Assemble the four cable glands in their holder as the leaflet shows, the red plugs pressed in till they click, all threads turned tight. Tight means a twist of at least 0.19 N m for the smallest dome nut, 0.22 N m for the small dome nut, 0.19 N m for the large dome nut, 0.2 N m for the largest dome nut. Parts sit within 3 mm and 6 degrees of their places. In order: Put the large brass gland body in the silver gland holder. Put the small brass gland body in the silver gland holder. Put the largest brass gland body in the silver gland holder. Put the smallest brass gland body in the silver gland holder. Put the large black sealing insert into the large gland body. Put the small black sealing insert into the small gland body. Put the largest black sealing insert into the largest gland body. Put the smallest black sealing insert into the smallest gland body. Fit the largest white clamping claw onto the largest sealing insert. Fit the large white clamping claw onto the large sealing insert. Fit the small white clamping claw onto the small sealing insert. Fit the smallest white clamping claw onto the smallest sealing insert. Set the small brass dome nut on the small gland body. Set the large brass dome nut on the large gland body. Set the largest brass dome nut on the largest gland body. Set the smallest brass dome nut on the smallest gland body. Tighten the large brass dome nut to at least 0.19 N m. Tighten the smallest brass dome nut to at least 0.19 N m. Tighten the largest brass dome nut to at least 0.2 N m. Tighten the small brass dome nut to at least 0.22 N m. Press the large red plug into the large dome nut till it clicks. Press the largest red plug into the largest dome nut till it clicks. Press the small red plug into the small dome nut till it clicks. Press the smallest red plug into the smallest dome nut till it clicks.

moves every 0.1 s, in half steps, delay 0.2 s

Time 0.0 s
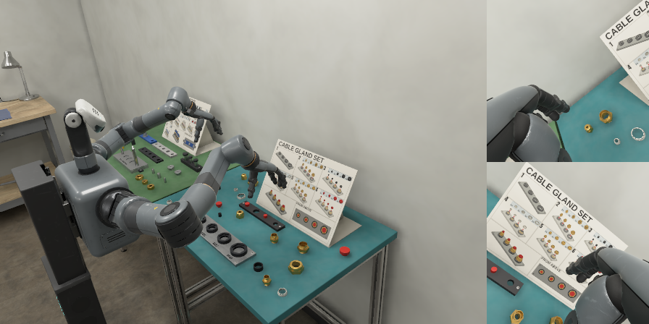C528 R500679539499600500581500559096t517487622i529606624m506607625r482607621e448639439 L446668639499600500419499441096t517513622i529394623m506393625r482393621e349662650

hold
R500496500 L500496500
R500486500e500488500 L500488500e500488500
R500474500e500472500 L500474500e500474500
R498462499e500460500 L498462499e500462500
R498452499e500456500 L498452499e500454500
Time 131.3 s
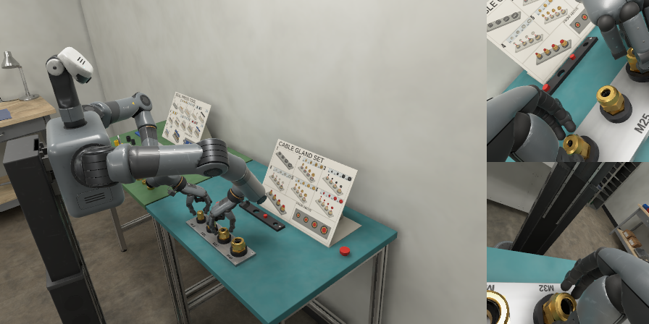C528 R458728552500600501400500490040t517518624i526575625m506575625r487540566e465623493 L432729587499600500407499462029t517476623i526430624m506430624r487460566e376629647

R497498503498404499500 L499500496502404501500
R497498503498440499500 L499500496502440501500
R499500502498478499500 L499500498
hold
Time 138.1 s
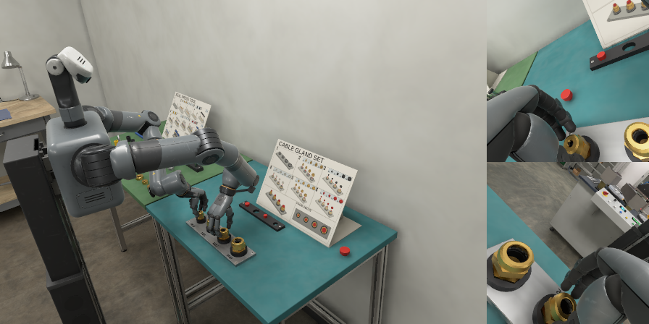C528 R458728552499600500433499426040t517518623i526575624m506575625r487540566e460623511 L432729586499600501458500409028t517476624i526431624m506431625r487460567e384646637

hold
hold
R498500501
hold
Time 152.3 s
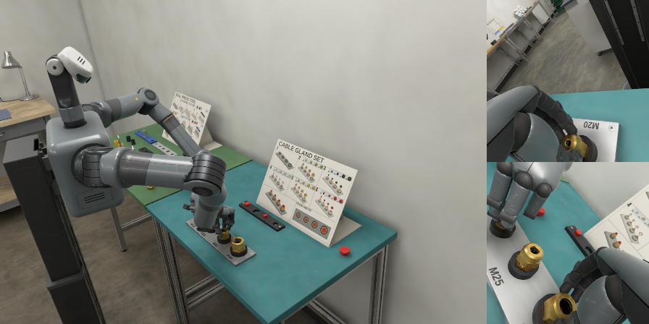C528 R458729553499600501545500589031t516522623i526569624m506568624r487542557e464621465 L432730587500600500523500597018t516471623i525436624m506437625r487458557e385624642

L500502500500500500500
Rt502513498i500494499m500495499 Lt501489497i500505499m500505498
R498502499t501504500i500498500m500498500 L501500498500502500500t500496499i500502499m500502499
Rt500499500i500501500m500501500 L501498498500500500500t500501500i500499500m500499500
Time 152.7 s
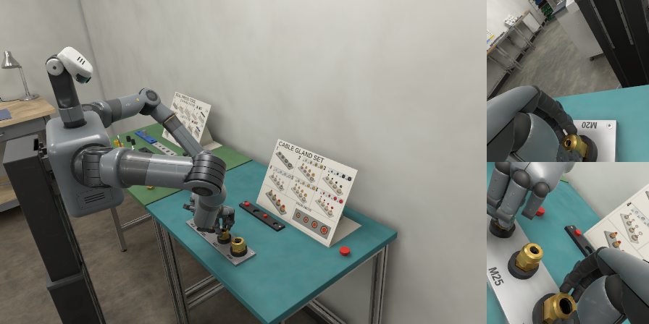C528 R458729553500600500545500589031t516522623i526569625m506569624r486543557e464621465 L432730587500600500526500596018t516471623i525436625m506437625r486458557e387624641

R498502499500484500500t500499500i500501500m500501500 L500498500500486500500t500501500i500499500m500498500
R498500501500464500500t500498500i500502500m500502500 L500498500500464500500t500501500i500498500m500498500
R498500501500434500500t500498500i500502500m500503500 L499500498500432500500t500502500i500498500m500497500
R500500500500406500500t500495500i501507500m500507500r500499502 L499500498500406500500t500506500i501494500m500494500r500501502
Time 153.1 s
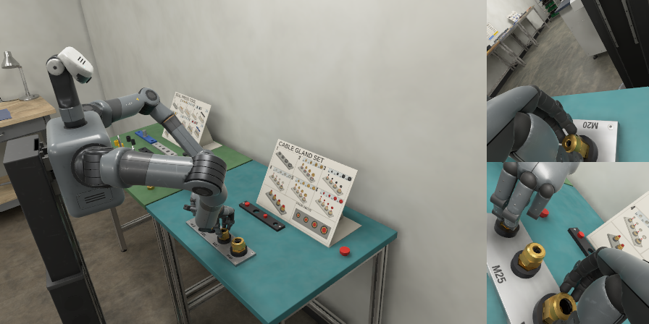C528 R458729553499600500533500594035t516520623i526571625m506570624r486543557e464621464 L433730587499600500514500599022t516473623i525434625m506435625r486458557e384624643

R501500498500394500500t500494500i501507500m500508500r500499505 L500500500501394498500t501507500m500494500r500501505
R501498498500392500500t501497500r500499505 L500500500501390498500t501505500r500501505
R500498500499392502500r500499506 L500498500500392500500t500501500r500501506
R502500501499392502500r500499505 L502498501500390500500t500499500i500499500r500501505
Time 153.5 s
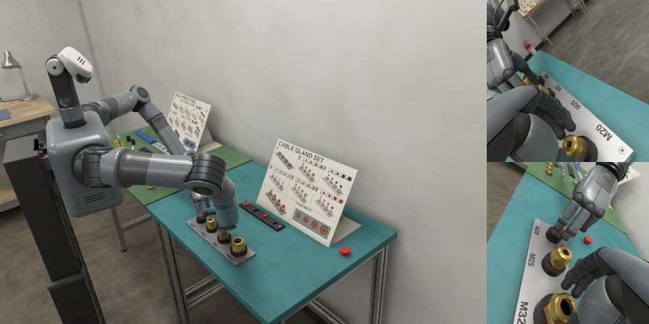C528 R457729552500600501461500592048t516514623i526578625m506578624r487541561e465621467 L432730586499600501443499582035t517480623i526429625m506429625r487459561e373621648

R502500501500392500500 L502500501501390498500
R502500501498396499500r500500502 L499500502501392498500r500500502
R499502502498420499500 L498500501502392499500e524546488
R499508502498446501500 L498500501502390501500
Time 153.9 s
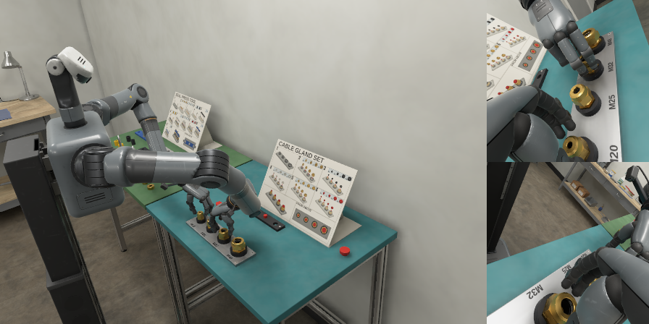C528 R458729552500600501411499545048t517515623i526579625m506579624r487540566e466624478 L433730586499600500403499524035t517479623i526428625m506428625r487460566e373620648

R500512500500458500500 L499500498502390501500e542568470
R502512499500464500500 L499502496502396501500
R502508501498478499500 L501506496504420499500
R499502502 L500510500504448501500e525542472
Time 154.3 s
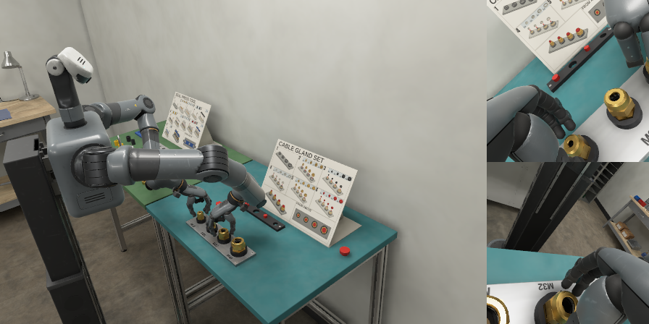C528 R458731552499600501400499504048t517515623i526579625m506579624r487540567e465627490 L433730587499600499416499446035t517479623i526428625m506428625r487460567e379632645

L500512500502460501500e519532476
L501510498500464500500e514528481
L499506498500478500500
hold
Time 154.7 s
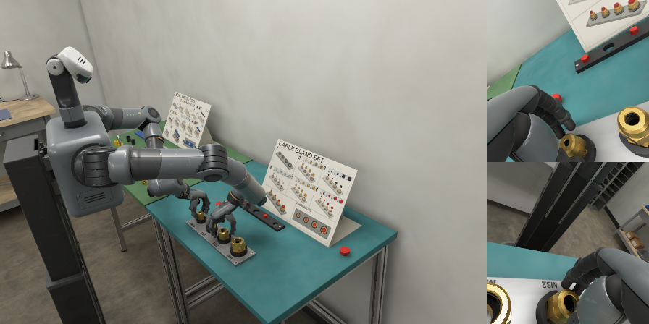C528 R458731552499600500400499498048t517515623i526579625m506579624r487540567e465628493 L433732586499600500447500415035t517479623i526428625m506428625r487460567e385644638

hold
hold
Rt500503500i500497500m500498500 Lt500497500i500503500m500503500
Rt500505500i500495500m500495500 L500500500t500495500i500505500m500505500
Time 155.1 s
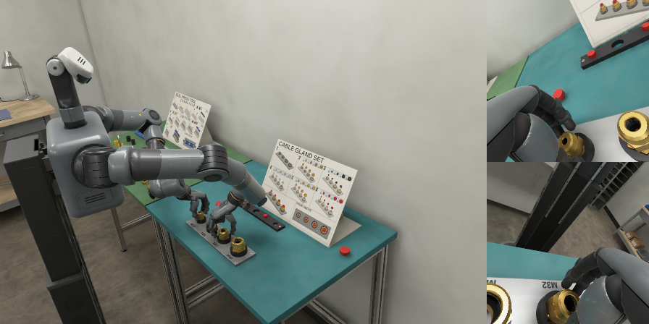C528 R458731552499600500400499498048t517515623i526579625m506579624r487540567e465628493 L433732586499600500450500413035t517479623i526428625m506428625r487460567e385644637

Ri500495500 Lm500505500
Rt500504500i499494500m500495500 Lt500496500i500505500m500505500
Rt500504500i499494500m500495500 Lt500496500i500505500m500505500
Ri500499500m500500501 L500500500500498500500t500501500i500501500m500501500
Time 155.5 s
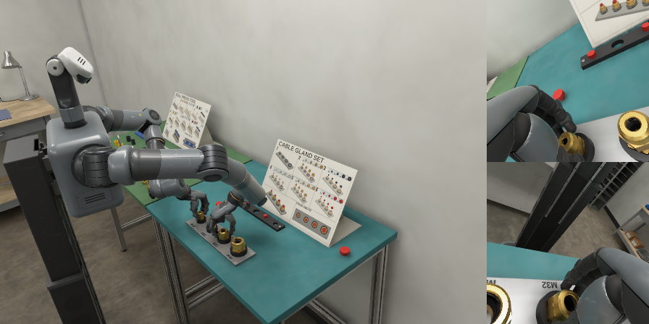C528 R458731552499600500400499498039t517519623i526574625m506574624r487540567e465628493 L433732586499600500450500414026t517475623i525432625m506433625r487460567e385644637

Rt500505499i500497499m500498499 Lt501490498i500504499m500504498r500500499
Rt501516497i499492498m500493498r500500497 Lt502479494i499509497m500509496r500500497
Rt502526493i499486497m500488496 Lt503472490i499513496m500512495
Rt503527492i499485496m500487495r500500497 Lm500512495r500500497
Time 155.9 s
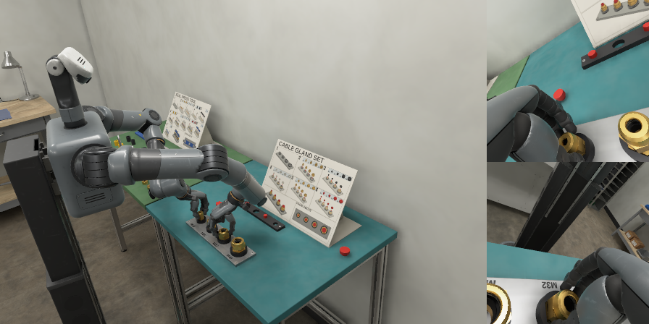C528 R458731552499600500400499498035t517521623i526572625m506573624r487541566e465628493 L433732586499600500451500413022t517473623i525434625m506435624r487460565e385645637

R498500499500506500500t503528492i499484496m500486495r500500497 L500500500500508500500t503473490i499515495m500514494r500500497
R498500499500538500500r500500497 L500502500500542500500r500500497
R498502499500572500500r500500497 L500502500500578500500r500500497e481448530
R500504500502588501500r500500497 L498502499500596500500
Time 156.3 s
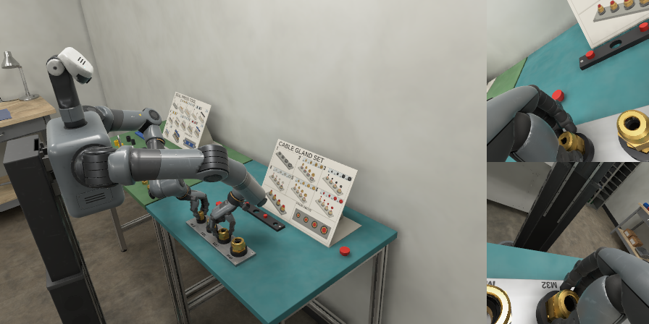C528 R458731552500600500401500510033t516522623i526571625m506572624r487541562e465627490 L433732586499600500440500420020t517471623i525435624m506435624r487460561e384643639

R500504500502590501500 L499504502500600500500i499513496r500499497e469432535
R499504502500590500500r500501498 L499504502498598499500
R501504502500592500500 L499504502498598499500e453460528
R502504501500592500500 L499504502500600500500r500499499
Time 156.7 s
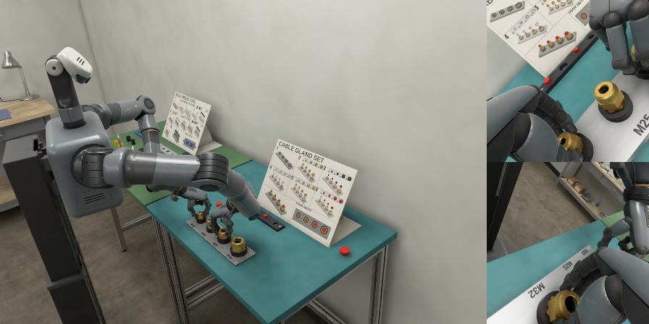C528 R458731552500600500428500569033t515521623i526570625m506572624r487541558e465626474 L433733586500600501402500480019t517471623i525436624m506435624r487459558e378629645

R500504500502586501500t506529492r500501499 L501504502500602500500
R498504499502554501500 L501504502498600501500
Rt512528491m500491497r500501499 L501502502499592502500
L501502502499558502500
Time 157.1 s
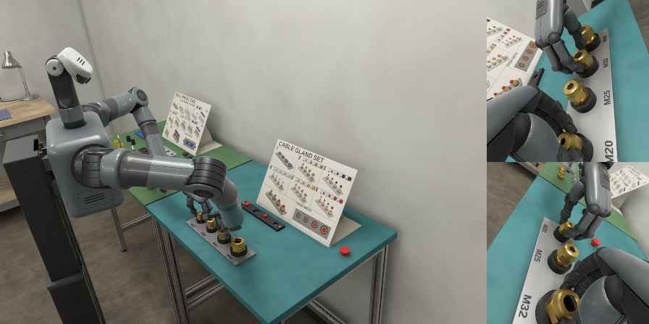C528 R458732553500600500477500597030t509523623i526570625m506568623r487542557e464624465 L432733586500600501415499552019t518471623i525437624m506436624r487458557e372623649

Rt515528492i499485496 L501502502498522499500
R496502499 Lt499474490r500499499
hold
Rt516528492 L502504501500508500500
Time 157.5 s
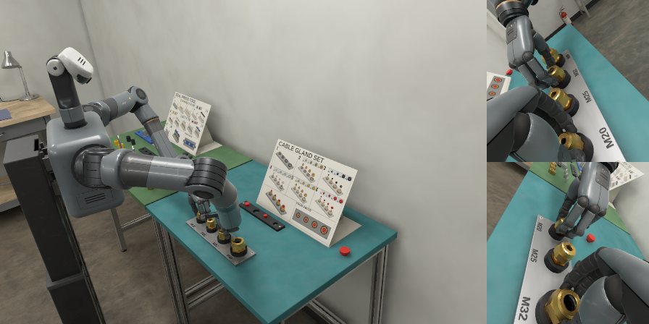C528 R458732553500600500478500597030t510523623i526570625m506568623r486543557e464624465 L432733586500600501431499572018t520471623i525436624m506436624r487458557e372623649

L502502501500540500500t497474491
L502502501500566500500
Rt517528491 L502502501499550502500
hold
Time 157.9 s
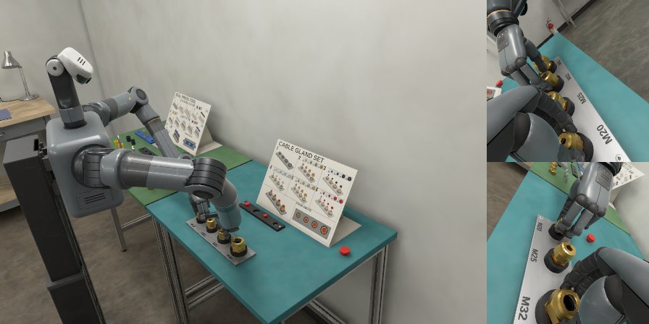C528 R458732553500600500477500597030t511523623i526570625m506568623r486543557e464624465 L432733586500600501446499584018t520471623i525436624m506436624r486457556e372623649

hold
L502502501501502498500t495474490
Rt517529491i498483495m499492498
hold
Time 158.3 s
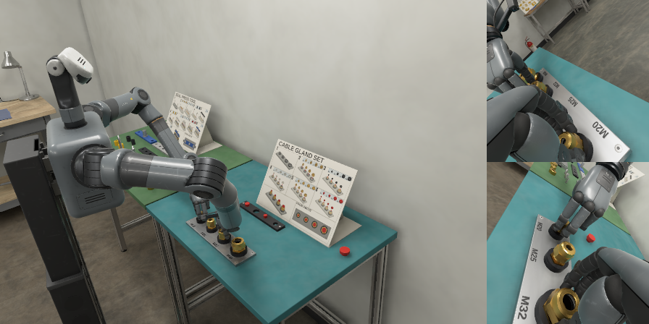C528 R459732553500600500477500597030t512523623i526571625m506568623r486543557e464624465 L432733586499600501459499591018t520471623i525437624m506436624r486457556e375624648

Rt512522495i498487497m500494499 Lt497481493i500509497m500510496
R494500500499504502500t505508499i499495499m500498499 L502500499500502500500t498493498i500503499m500503499
R494498500t500499500i500501500m500501500 L502498499t500501500i500499500m500499500
R494498498500504500500t500499500 L502498501500504500500i500499500m500499500
R494498498500504500500t501499500i500502500m500502500 L502498501t499501500i500498500m500498500
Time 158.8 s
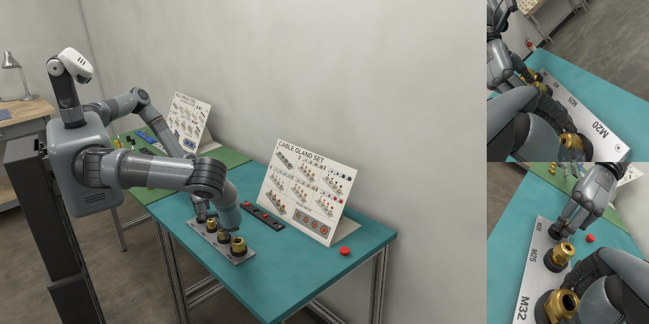C528 R458731553499600500478500598033t511521623i526572625m506569624r486543557e464623465 L432733586500600501459499591020t521472623i525436624m506436624r486457556e375624648

Rt501499500i500502500m500502500 Lt499502500i500498500m500498500
R498496499t502495500i500505500m500506500r500499502 L502496499t498505500i501495500m500494500r500501502
R498484501t504491500i501508500m500512500r500499505 L500484500t497507500i501494500m500493500r500501505
R499470502t506491500i501506500r500498506 L498470499t496506500r500501505
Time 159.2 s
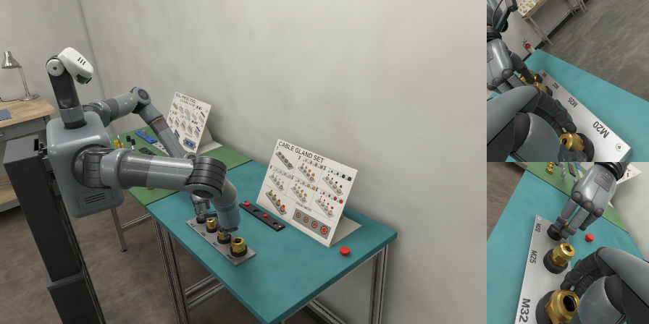C528 R458731552499600500480500598038t511519623i526574625m506571624r486543557e464623465 L432732586500600501461499592025t521475623i525433624m506433624r486457556e375624647

R501460498500492500500t504496501i500503500m500504501r500499506 L501460498500494500500t497503500i500497500r500501505
R504456493500484500500t502501501r500499505 L502460494500484500500t499500500r500501505
R511462482500476500500 L508464488500476500500r500501504
R520470474500472500500t500502500 L514470479500472500500t500499500r500501503
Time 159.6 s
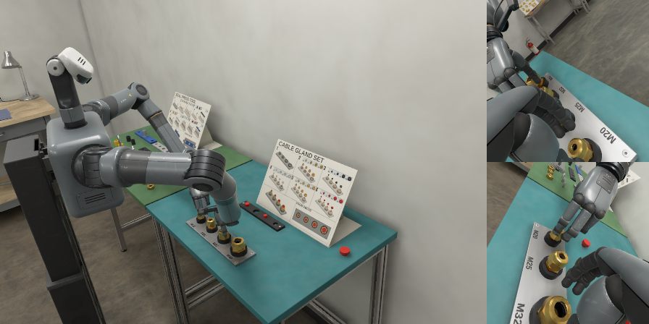C528 R458724552500600500476500597055t517510624i527581625m506582624r487541564e464618464 L433726586500600501457499590037t517481623i526427624m506427624r487459562e374619648

R526476468500470500500r500500501 L520476472500470500500
R527482464499470502500 L523482469500470500500
R529488462499470502500 L524486465500470500500
R529492462500468500500 L526490466500468500500
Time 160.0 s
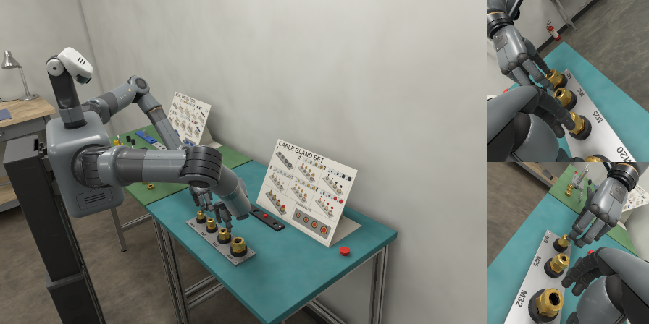C528 R462718546500600501456500590052t517513624i527581625m506581625r487540566e463613461 L436720582500600501439499579037t517480623i526427624m506427624r487460566e377612647

R527494462500468500500 L524494467500468500500
R527498464498470499500 L524496467500470500500e547480467
R524502467498476499500 L523500469500476500500e548486464
R521504471500474500500 L520502472500474500500e540490468
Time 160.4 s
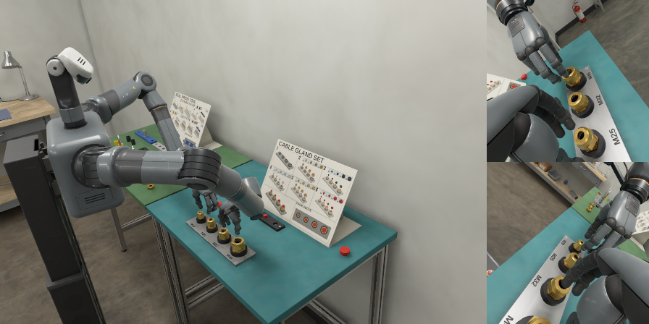C528 R468716538500600501436499577052t517513624i527581625m506581625r487540567e462613458 L441718574499600501422499562037t517480623i526427624m506427624r487460566e386607641

R513504483500446500500 L513502483499444498500e532502474
R503502497498416499500 L506500493499412498500e514534496
R499500504498404499500 L498500501500398500500e508566502
R498500506498398499500 L492502508501392502500
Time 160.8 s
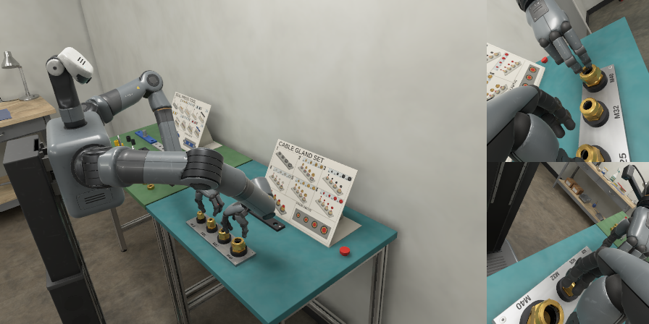C528 R472717533500600501414499551052t517513624i527581625m506581625r487540567e463615461 L446718569500600500405500532037t517480623i526427624m506427624r487460566e395605634

R501498504498398499500e508496591 L495502505502392501500
R500498500498400499500 L498502499502394501500
R501500498499400498500 L501500496504394501500e541562449
R500500500499406498500 L499500496504400501500
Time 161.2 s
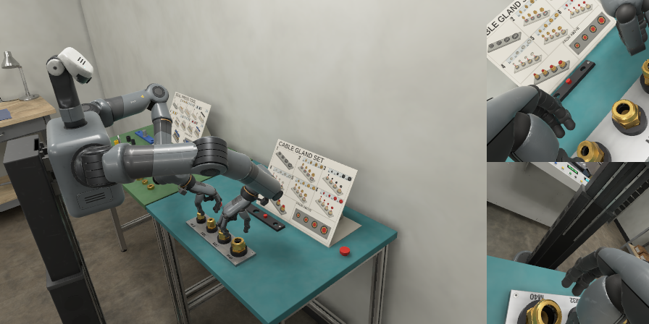C528 R472717534499600501402499478052t517513624i527581625m506581625r487540567e466616479 L445718570499600499411499454037t517480623i526427624m506427624r487460566e399618632

R499498502498440499500 L499498498502438501500
R499500502498478499500 L499500502500478500500
hold
L501500498
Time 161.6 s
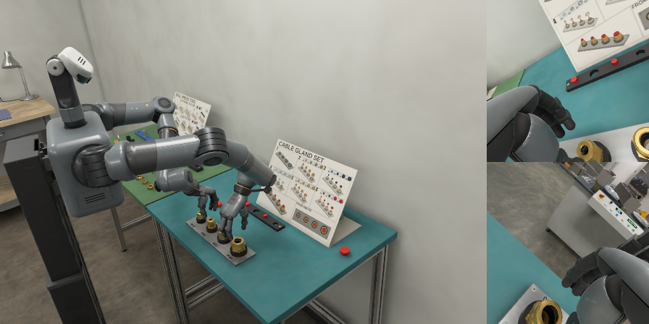C528 R472717533499600501428500431052t517513624i527581625m506581625r487540567e465614491 L445718570499600500450500413037t517480623i526427624m506427624r487460566e405629624

hold
hold
hold
R498500499
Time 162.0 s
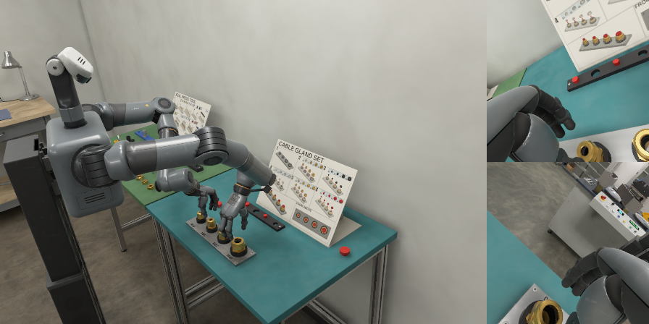C528 R472717533499600500428500431052t517513624i527581625m506581625r487540567e465614492 L445718570499600500451500413037t517480623i526427624m506427624r487460566e405629623

hold
hold
hold
R500520500 L500522500
R500540500 L500540500
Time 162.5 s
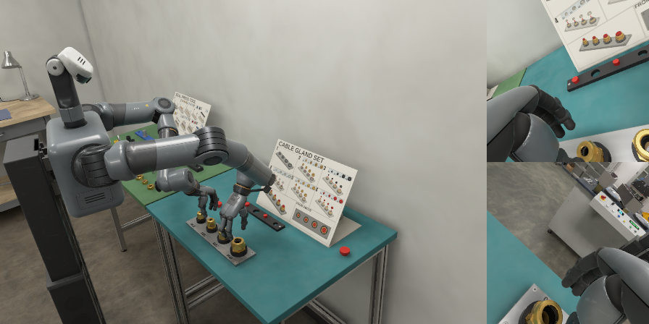C528 R472717533500600500428500431052t517513624i527581625m506581625r487540567e465614491 L445718570499600500451500413037t517480623i526427624m506427624r487460566e405629623

R500544500 L502542501e506520485
R502536501 L504534501
R501526498 L500524500
R501514498 L498514499
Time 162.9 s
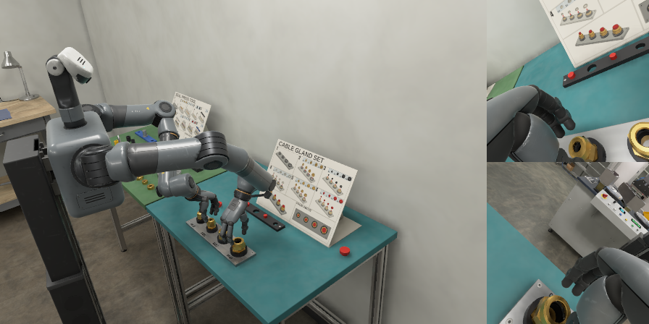C528 R472724533499600500428500431052t517513624i527581625m506581625r487540567e465620494 L445725570499600501451500413037t517480623i526427624m506427624r487460566e406634621

R498508499 L498506499
L500502500
hold
hold
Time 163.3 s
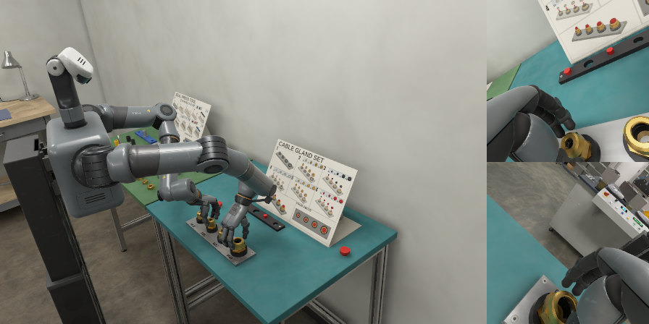C528 R472727533499600500428500431052t517513624i527581625m506581625r487540567e465622494 L445728570499600500451500413037t517480623i526427624m506427624r487460566e406635621

Rt500503500i500497500m500497500 Lt500498500i500502500m500502500
R499498502500502500500t500505500i500495500m500495500 Lt500495500i500504500m500504500
Ri500495500m500495500 L498500501502502501500m500504500
R498500499500506500500t500505500i499495500m500495500 L499500502502506501500t500496500i500504500m500504500
R498500499500518500500t500500499i499494500m500495500 L500498500500518500500t500496500i500504500m500504500
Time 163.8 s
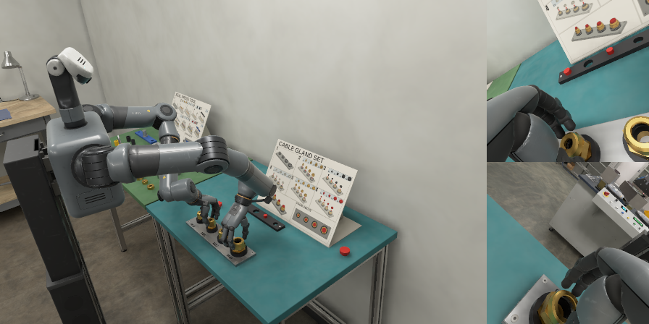C528 R472727533499600500428500431047t517515624i526578625m506578625r487540567e465622494 L445728570499600500451500413033t517478623i526429624m506429624r487460566e406635621

R498500499500536500500t500499500i499494500m500498500 L500500500498534499500t500502500i500504500m500504500
R500502500500562500500t500504499i500498499m500498499 L500502500500562500500i500499500m500504500e491460524
R499504502500586500500t501511499i500497499m500496499r500500498 L500502500500586500500t500495499i500501500m500501500
R499504502502598501500t501517498i500495499m500493498r500500497 L501504498498598499500t500487497i500503499m500502499r500500498e480444534
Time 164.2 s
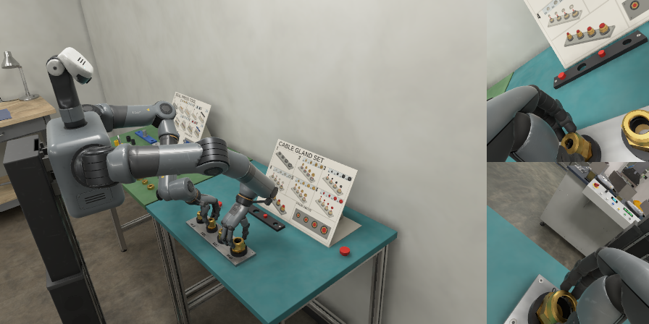C528 R472727533500600500415500447041t517515624i526573625m506574625r487540567e466623489 L445728570499600501434500425027t517477624i525433624m506434624r487460566e405630624

R500504500502600501500t501515498i499493499r500500497 L499504498498600499500i500504499m500503499r500500497e464456546
R500504500502598501500t501516498i499492499m500493498r500500497 L498504499498600499500t501491498r500500497
R499504502500598500500t501515497r500500497 L500504500498600501500m500505499r500500497e467466534
R499504502500600500500r500500497 L500504500498598501500t501491498i500504499m500505498r500500497
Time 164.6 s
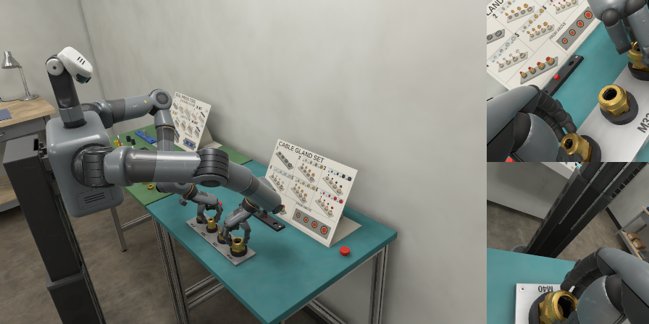C528 R472727533500600500401500517038t517518624i526573625m506573625r487540564e465624473 L445728570500600502401500488025t516474623i525433624m506433624r487460564e398620632

R502504501502600501500r500500497e481486420 L501504498498598501500t501490498m500506498
R502504501502600499500 L498504499498600501500t501488498i500505499r500499498
R502504501501598498500r500501497 L498504501499598502500
R502504501501598498500 L499504502499598502500t502486497i500505499m500507498r500499498
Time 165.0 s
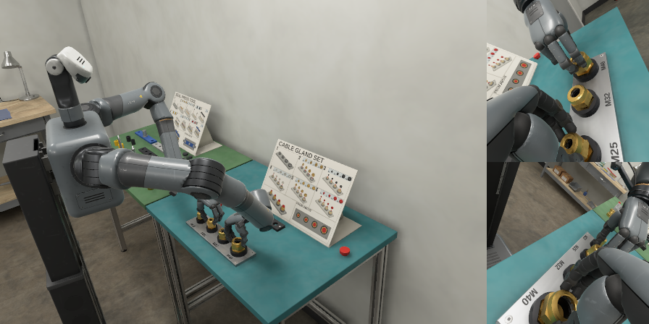C528 R472727534499600500433499574038t516518623i526573625m506573625r487540560e463622460 L445729570501600501414500551024t517474623i525434624m506434624r487460561e394617636

R502504501501598498500 L501506502499598502500t502485496i499507498m500509497r500499498
R502504501501598498500r500501499 L499506502499598502500
R502504501501598498500 L500506500499598504500
R502504501499600498500 L500506500499600504500r500499498
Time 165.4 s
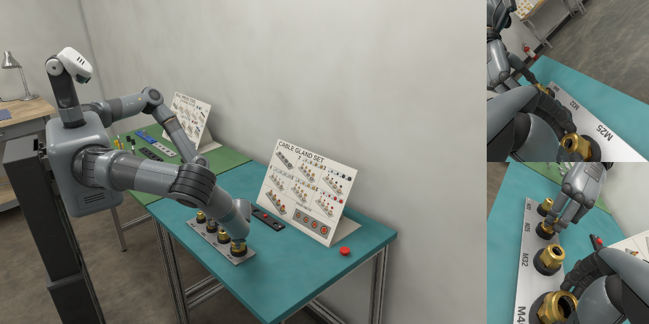C528 R472727534499600500510500600038t516518623i526573625m506573625r487541557e457619447 L445729570501600501481499598024t517473623i525434624m506433624r487458558e393625636

R502504501498600499500 L502506501499600502500
R502504501498598499500e511532522 L502506501499598502500
R502504499499598498500 L502506501501598502500
R502504499499600498500e518546549 L502506499502600501500
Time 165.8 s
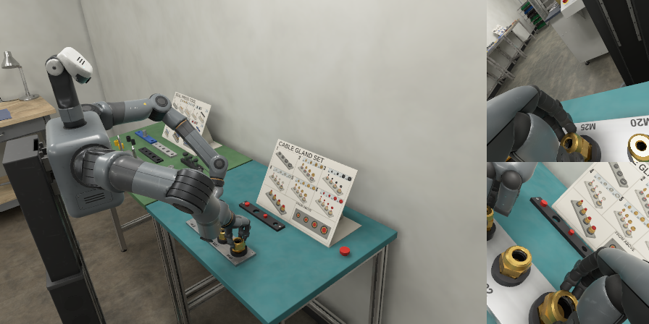C528 R472728534498600501569501573038t516518623i526573625m506573625r487542557e457622446 L445729570500600500546500589024t517474623i525434624m506433624r486457557e402628628

R501504498496592499500 L501504498502590501500
R499504498496556499500 L501504498502556501500
R499504498496520499500
hold
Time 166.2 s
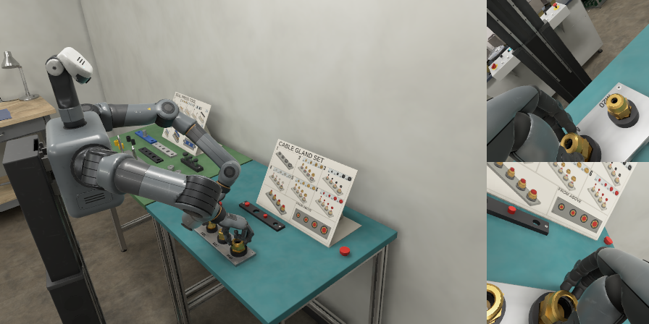C528 R472728534499600501600501509038t516518623i526573625m506573625r487542557e460631455 L445729570500600500593500537024t517474623i525434624m506434624r486457556e412629612

hold
R498500499500500500500t502512498i500495499m500495498 L502502499500500500500t501488497i500505499m500506498
R498498499500498500500t501504500i500498500m500498500 L504498499500498500500t500496500i500502500m500502500
R498498499498484501500t500499500i500501500m500501500 L504498499500484500500t500501500i500499500m500499500
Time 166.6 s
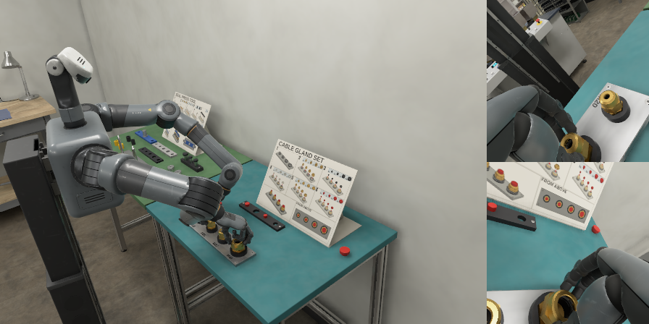C528 R472728534500600500600500499038t516518623i526573625m506573625r487542557e460633457 L445728570499600500596501528024t517474623i525434624m506434624r486457556e413629610

R498498499498464501500t499499500i500501500m500501500e498476485 L502498499501464498500t500501500i500499500m500499500
R498498499500436500500t499498500i500502500m500502500 L501500498501436498500t500502500i500498500m500498500
R500500500502410501500t499498500i500502500m500502500 L499500498500412500500t500502500i500498500m500498500
R500500500502398501500t500496500i500503500m500504500e483452456 L498500499498400499500t500502500
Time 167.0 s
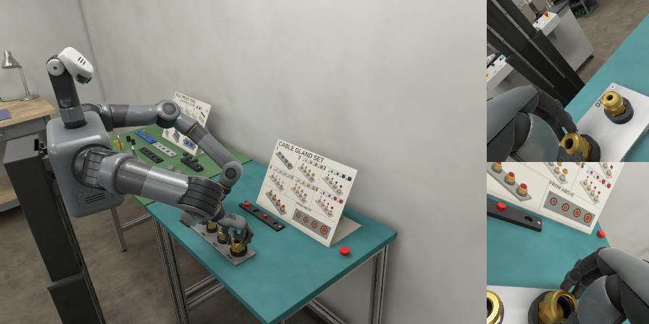C528 R472727534499600500599501512042t517516624i526575625m506575625r487542557e460630455 L445728570499600501592500540027t517475624i525432624m506432624r486457556e412629613

R498498499500396500500t500498500i500503500 L498498499499396498500
R498498501500396500500i500503500r500499505 L500500500498396499500t500501500i500499500m500499500r500501504e444480567
R498500501502396501500t500501500 L498500499498398499500i500498500m500498500r500503506
R498500499501396502500r500499505 L498500499500398500500r500503507
